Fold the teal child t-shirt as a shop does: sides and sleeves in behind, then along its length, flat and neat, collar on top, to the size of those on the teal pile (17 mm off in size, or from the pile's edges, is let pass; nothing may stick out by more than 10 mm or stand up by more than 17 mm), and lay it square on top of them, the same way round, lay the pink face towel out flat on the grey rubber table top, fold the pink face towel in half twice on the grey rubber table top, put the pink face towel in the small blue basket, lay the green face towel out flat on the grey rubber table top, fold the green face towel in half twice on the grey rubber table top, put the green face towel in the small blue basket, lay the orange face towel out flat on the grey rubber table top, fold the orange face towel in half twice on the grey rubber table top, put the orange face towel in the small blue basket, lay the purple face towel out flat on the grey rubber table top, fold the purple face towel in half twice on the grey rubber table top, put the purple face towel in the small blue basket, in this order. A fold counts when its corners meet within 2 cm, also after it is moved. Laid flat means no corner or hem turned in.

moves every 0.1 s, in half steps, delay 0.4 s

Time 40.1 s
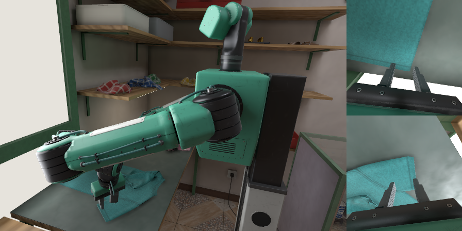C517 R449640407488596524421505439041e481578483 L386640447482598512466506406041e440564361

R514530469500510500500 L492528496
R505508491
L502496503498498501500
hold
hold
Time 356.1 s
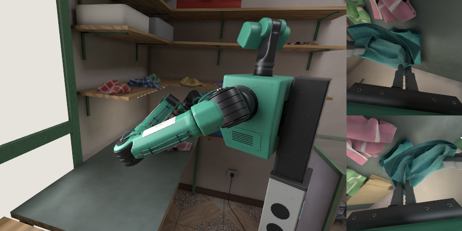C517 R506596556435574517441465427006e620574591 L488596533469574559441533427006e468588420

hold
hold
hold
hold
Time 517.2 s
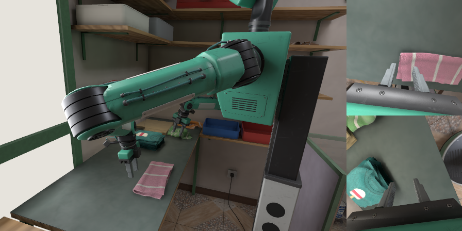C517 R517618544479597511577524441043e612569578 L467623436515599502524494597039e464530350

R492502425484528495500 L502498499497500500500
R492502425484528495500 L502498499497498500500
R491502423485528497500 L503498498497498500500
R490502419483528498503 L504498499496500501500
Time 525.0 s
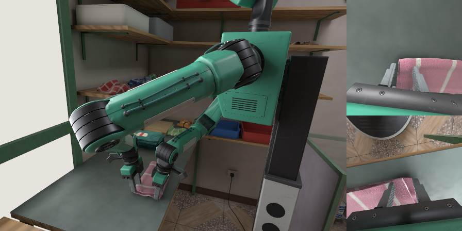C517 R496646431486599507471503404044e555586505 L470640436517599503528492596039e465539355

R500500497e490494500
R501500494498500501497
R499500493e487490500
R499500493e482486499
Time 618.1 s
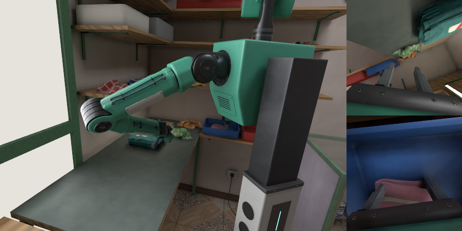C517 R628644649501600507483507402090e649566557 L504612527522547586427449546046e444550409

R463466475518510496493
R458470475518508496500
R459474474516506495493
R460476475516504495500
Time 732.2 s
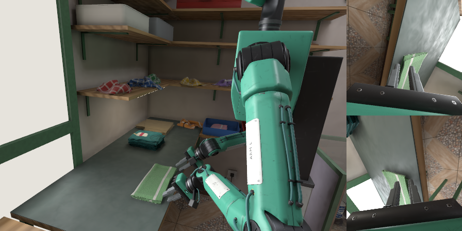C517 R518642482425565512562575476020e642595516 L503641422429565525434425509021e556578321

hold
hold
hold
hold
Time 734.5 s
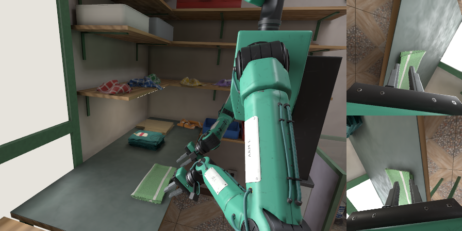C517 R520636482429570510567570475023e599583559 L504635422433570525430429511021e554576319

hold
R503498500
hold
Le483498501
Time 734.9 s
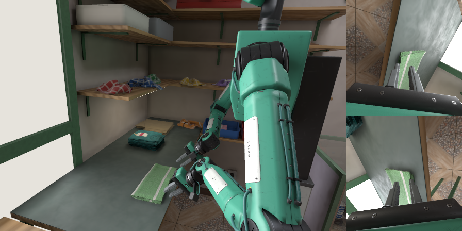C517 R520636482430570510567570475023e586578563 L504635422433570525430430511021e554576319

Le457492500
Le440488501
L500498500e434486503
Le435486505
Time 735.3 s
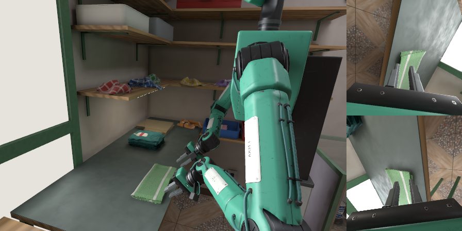C517 R520636482430570510567570475023e587578563 L505635422433570525430429511021e554576319

Le438484508
Le439484510
Le439482512
Le441484515
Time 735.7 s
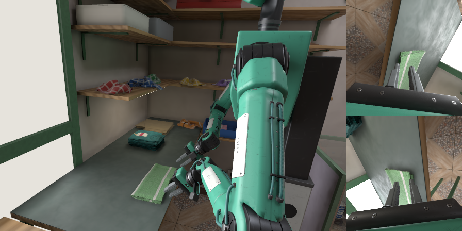C517 R520636482430571510567570476023e587578563 L504635422433570525430429511021e543574319

Le451486515
hold
L503498500
hold
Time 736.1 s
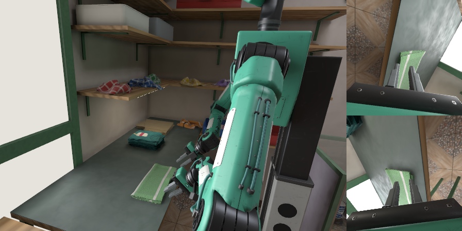C517 R520636482430571510567570476023e587578563 L504635422433570525430429511021e530570320

hold
hold
R495490494496504495500 L493490501495504496503
R489478486491510492505 L483480501491510492506
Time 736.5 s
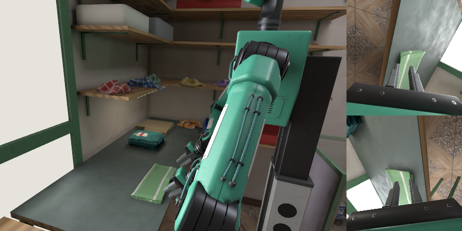C517 R520636482430571510567570475023e587578563 L504635422433570525430429511021e523569322

R482468476487514487500e470506481 L473470501486516488500
R479462470486518483503e462508474 L466466501482520486503
R477460470485520481500 L466466501481522485500
R479464470482520481503 L468468502481522485504
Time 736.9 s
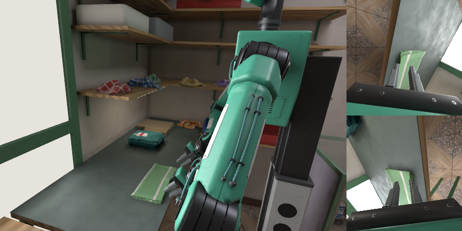C517 R520636482430571510567570475023e586578563 L504635422434571525430430512022e523568322

R484470467482518481500 L470472501481522485500
R486478465485518481500 L471478502481522485500
R487486467486520483500 L472486504483522485500
R487494467486522485503 L474494505486524485500
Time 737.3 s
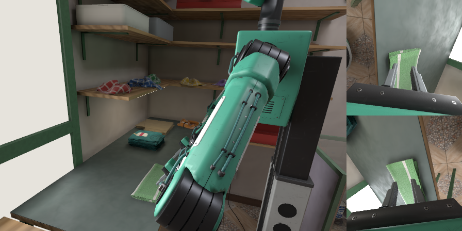C517 R515628476441580510571557459031e579580557 L497628422445580523426441531030e514560321

R489498466487526490500 L478498507491528485500
R490500467491528492500 L479500509493528485503
R493500468492528493500 L478500507495528486500
R491502466492528493500e486516450 L481500508496530485503e472470507
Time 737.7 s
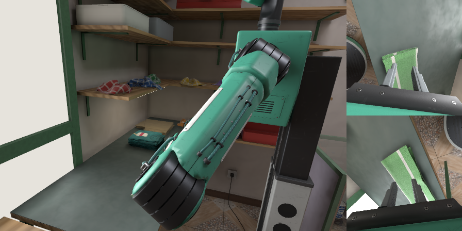C517 R511623469454588508571543444034e574583549 L491623422457588520426453549034e505553322

R491502466492528493500 L481500508496530485500
R491502466492528493503 L481500508496528488500
R491502466492530493500 L483500508495530486500
R494502466492530493500 L485500507496530485500
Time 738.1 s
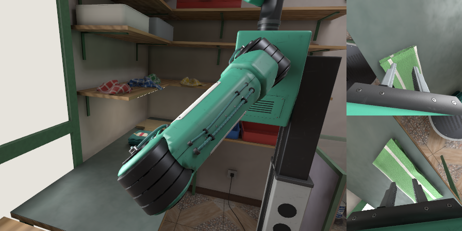C517 R508623461464593509560530426037e571588537 L485623424474594521435467569037e499547323

R493502465489528493500 L485498507496528485500
R493502468492526493500e490504455 L486498505496528488500
R495500481495516496500e470486491 L492498503497518492500
R498498494e451470528
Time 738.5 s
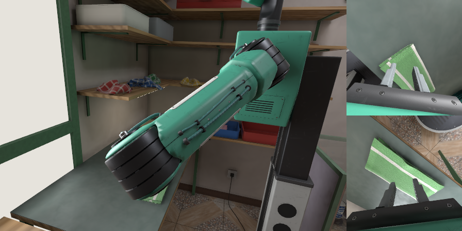C517 R506624453472595510544523413040e569591525 L480624425489597522449476583038e494542326

Re442462543
Re438456541
R503498500500500500500e438452538
R501498502e439448532
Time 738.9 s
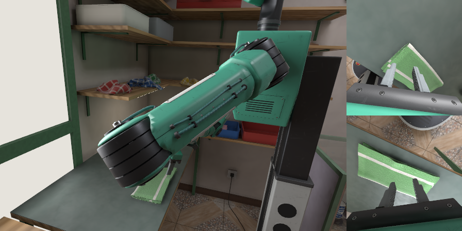C517 R504625446478597510529516406040e566591517 L477624426501598521463481591038e490540329

Re441446528
R501496502e440442524
R502496499e442442517
R499498488496510498500e462466497 L497500502499510496500
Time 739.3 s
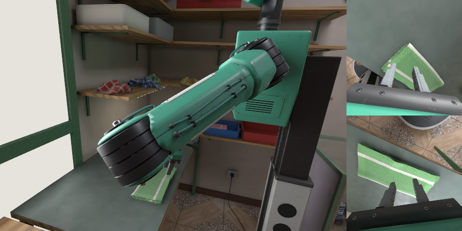C517 R504625446478597510528516405040e554582526 L477624426502598520464482591038e490540329

R495502474494522495500e486498473 L491500505497522490500
R492504463494528495500e498514456 L489500506497530490500
R491506462496528495500 L486502505498532494500
R489510463499528498500 L488506504498532497500
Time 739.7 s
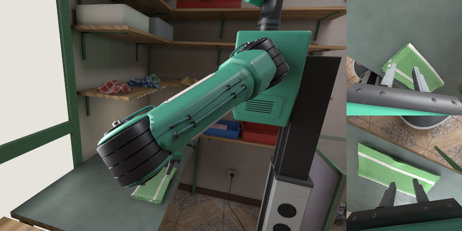C517 R504625446478597510528516405040e541570531 L477624426502598520464482591038e490540329

R489514463500528500500 L491512507499532498500
R489516463503528500500 L490518510500532500500
R489520463503526500500 L490522510500534500500
R491524462501526502500 L492524509500534500500
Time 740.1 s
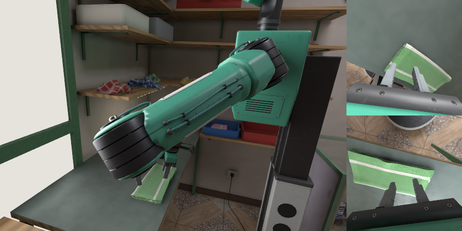C517 R501626439484598510510512401040e539571523 L474625427512598517482485597038e487539333

R491524462501526502500 L495524509500532500500
R491518469501522502500 L496520508500526503500
R496512478501516502500 L498514507500518503500
R499506488500508500500 L501508504500510500500
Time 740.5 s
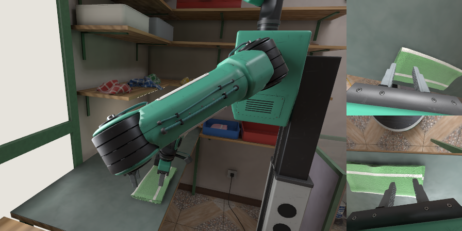C517 R499629432486598514491513401040e539574510 L472628428516598513503486599038e484541338

hold
hold
hold
hold
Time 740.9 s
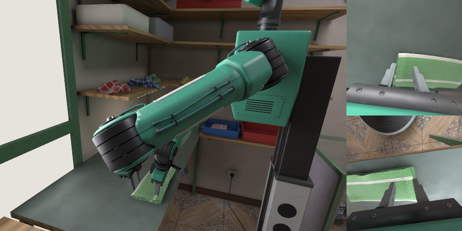C517 R496634424489598518474514405040e541576499 L470633430518598509525486596038e482543343

R503506500 L503504500
R503516500 L503514500
R503524500e501500494 L503524500
R503528498500500503500e501500494 L501528502
R503530498 L501530502
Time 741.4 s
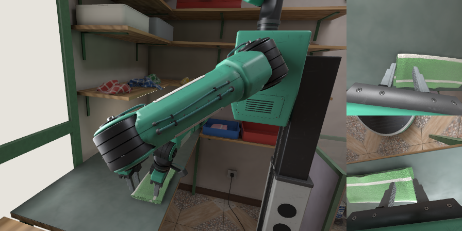C517 R496635423489598518472514405040e541576498 L470634430519598509528486595038e482543344

R504530499 L503528500
R503524500 L504522499
R503516500 L503514500
R504508502 L501506502
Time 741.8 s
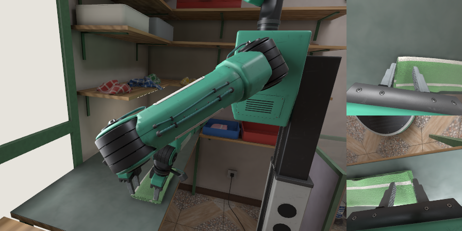C517 R496640423489598518472514405040e541576497 L470639430519598509528486595038e483545345

hold
L503498500
hold
hold
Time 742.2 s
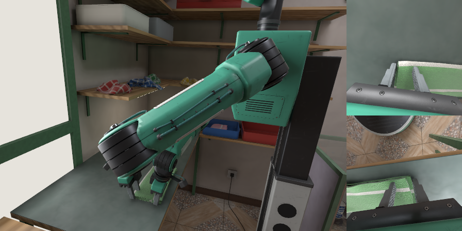C517 R496646422488598518472514405040e543577496 L470644430519598509528486595038e484548347

L503500500
R502502503 L503504500
R502504503 L504504502
L504504502
L504504502
L504504502500502500500
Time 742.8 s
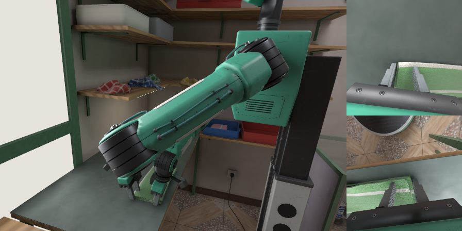C517 R496646422488598518472514405040e543578496 L470645430519598509528486595038e484548347

hold
hold
R502504503502500499493 L502504503502500499495
R505504506504500499500 L505504506504500499500
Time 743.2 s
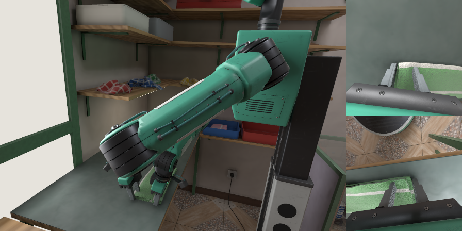C517 R496646422488598517472514405040e543578496 L470645430519598509528486595038e484549347

R505502509506500498494 L506502511506500498493
R506504511506500498500 L506502511508500497493
R504504512508500497494 L507502512509500498493
R505502514510502497500 L506502511510500497500
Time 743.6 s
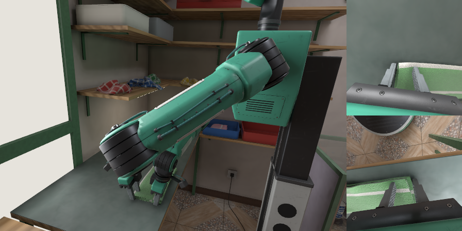C517 R496646422488598517472514405039e543578496 L470645430519598508528487595038e484549347

R505502514510502497493 L507502512510500497493
R505502514509500498500 L504500512509500498500
R504502512506500498494 L504500512507500499493
R504502512 L504500512504500499500
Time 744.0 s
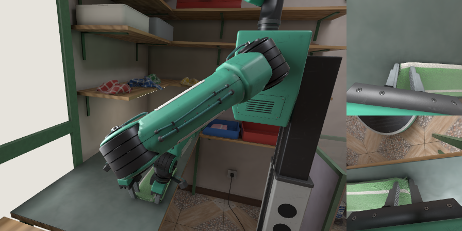C517 R497646423490597522472518406023e542577495 L470645431520597512528482594025e484549346

R504500512502500499497 L505498509502500499495
hold
R503504508 L504502502
L503502500501500502497
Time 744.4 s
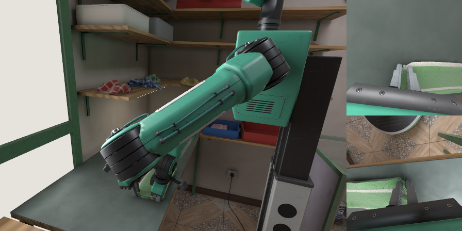C517 R497646424491596527472523407011e542577493 L471645433521596517528477593013e485550346

hold
R501498502500500500500 L501498502500500500504
hold
hold
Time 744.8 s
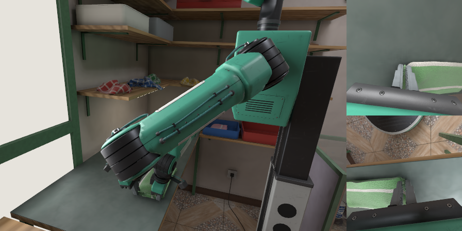C517 R497646426492596527473524407007e542577494 L471645434522596518527476593007e485550346

hold
hold
R504500502500500500497 L503498500500500500497
hold
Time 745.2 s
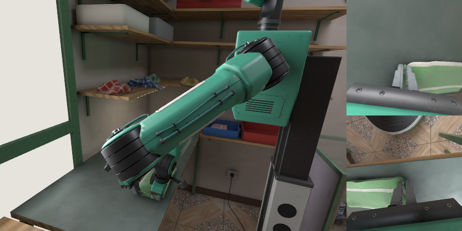C517 R497646426492596527473524407007e542577494 L471645435522596519528475593007e485550346

hold
R503500500
R503500500500500500497 L501500502498500501497
R503500500500500500504 L501500502498500501504
hold
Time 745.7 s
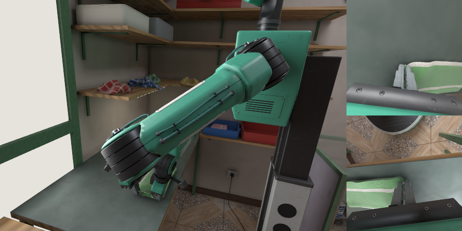C517 R497646426492596527472524407005e542577494 L471645434522596519528475593004e485550346

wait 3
R502486503492500503500 L501484502495500504500
R504470505485500504500 L502468506488500504500
R506456511479500506500 L504454512481500505500
R507448515475500507500 L506448518476500508500
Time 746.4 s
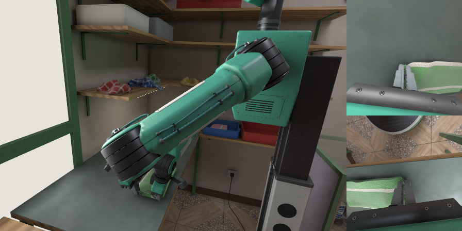C517 R497646426492596528472525407005e542576493 L471645434522596518528476593004e485550346

R508446524475500507500 L508444524475500510500
R509448528475500507500 L511446530475500507500
R511454534476500508500e517502578 L513452536475500507500
R514458537478500507500e521500580 L515458539475500507500
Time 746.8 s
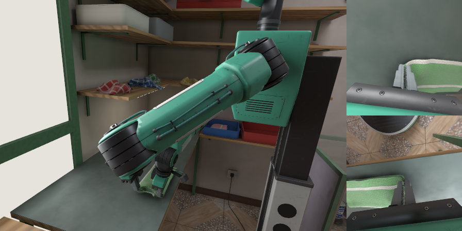C517 R497640427489598518472515405005e543578501 L471640435519598510528484595004e483548348

R515462542476500506500 L516462543475500507500
R516468546476500506500 L514466547478500507500
R517474548478500507500 L517472551478500507500
R518480549478500507500 L517476551478500507500
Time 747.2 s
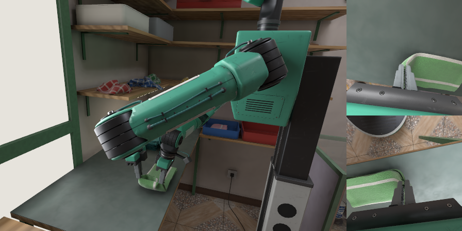C517 R499629433483599500472495404004e547579518 L473628441513599492528504596004e477544359

R518486552478500507500 L518482552476500506500e496494599
R517490555476500508500 L519488554476500506500
R519498554475500507500 L520496555476500508500
R519502554476500506500e565486574 L519502554476500508500
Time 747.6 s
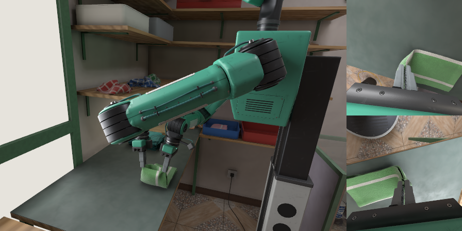C517 R502622442478596483472477407004e555580535 L476621451508596475528522594004e473543376

R518508552478498507504e564482569 L518504552476502508500
R517512551476498508500e568480564 L517510551478502507500e528496605
R517520548475500507500e567480554 L517518548478500507500e535490607
R514526545476500508500e561478546 L514524545479500509500e547504603
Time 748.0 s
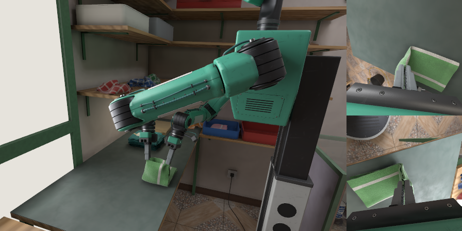C517 R505620453474591468474461412004e569579552 L479619461505591460526538589004e474543398

R514534540482500506500 L514532540483500508500e554522589
R513538536487500503500 L513536536486500505500e558526574
R510534523491500502500 L508532524492502503500e547522554
R507526515494500502500 L505524514497502502500e534516537
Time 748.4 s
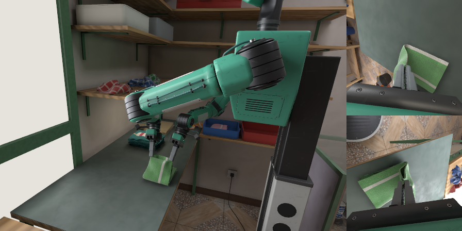C517 R509623466469581450477443421004e584575566 L483622475499581442524557579003e480542420

R504512505 L502512503498500501500
hold
L502498496
hold
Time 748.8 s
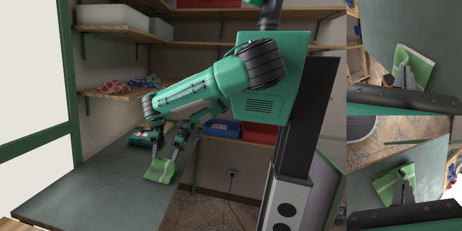C517 R511631474466574441479433428004e593571572 L485629483496574433521566572003e491547436

hold
hold
R502500496
R501500494
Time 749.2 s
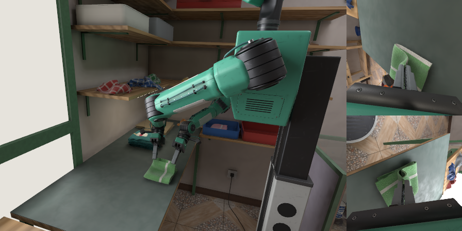C517 R512632475466573441479433429003e594571572 L486631484496574433521567572003e493548438

hold
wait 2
R502500503 L502502503
R505504509 L505506509
R508510517 L505512514
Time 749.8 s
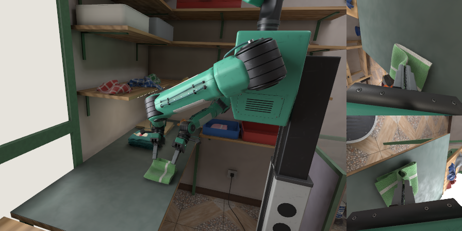C517 R511633474466573441479433429003e593571572 L486631484496574433521567572003e493548438

R510514520 L507514515499500498500
R509516518 L507516515
R508518517 L507516515
R507520515 L504516512
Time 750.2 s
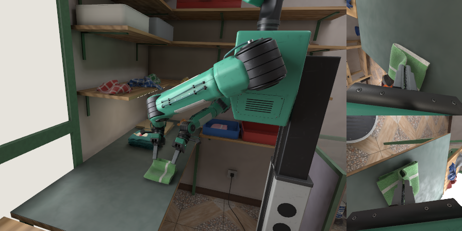C517 R512633476466573441479433429003e594571573 L486632485496574433521567572003e494548440

R504520512 L502512506
R503512508 L501506502
hold
hold
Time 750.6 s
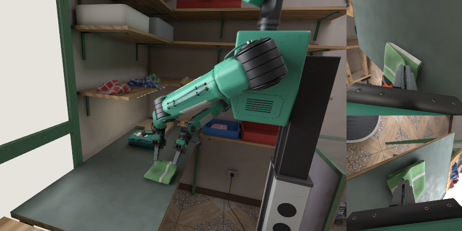C517 R514637481466573441479433429003e596569575 L487636489497573432522567571003e501551445

hold
hold
hold
L502496496
hold
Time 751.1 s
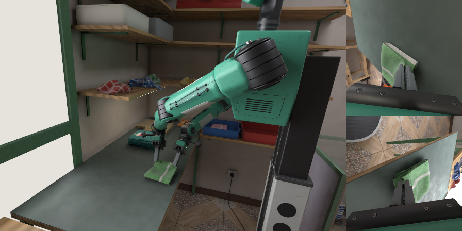C517 R514640482466573441479433429003e597569575 L487638490497573432521567571003e504552447

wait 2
R502498499502502499511 L502498499507500499511
R502496503503502500514 L503496500513500497514
R507496515 L504494505519500495500
R511494527502500499504 L505494514525500493504
